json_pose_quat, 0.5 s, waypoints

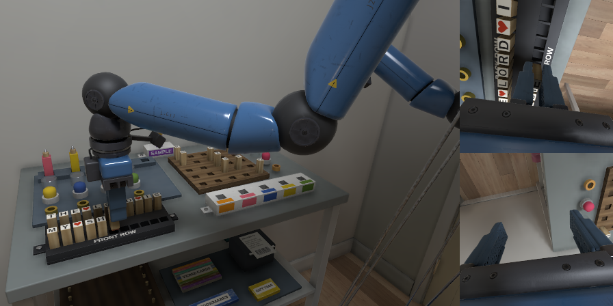R 455 -85 1028, 17 6 -98, -1 100 6, 94. L 357 551 913, 0 0 -100, -100 1 0, 14. Base. Camera -182 630 1255, 79 -47 -38, -49 -87 6
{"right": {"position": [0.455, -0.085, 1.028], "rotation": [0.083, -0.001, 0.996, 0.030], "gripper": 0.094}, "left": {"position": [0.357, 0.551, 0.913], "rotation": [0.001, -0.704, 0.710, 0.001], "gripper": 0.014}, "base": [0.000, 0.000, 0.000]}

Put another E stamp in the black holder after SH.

{"left": {"position": [0.357, 0.553, 0.900], "gripper": 0.000}}
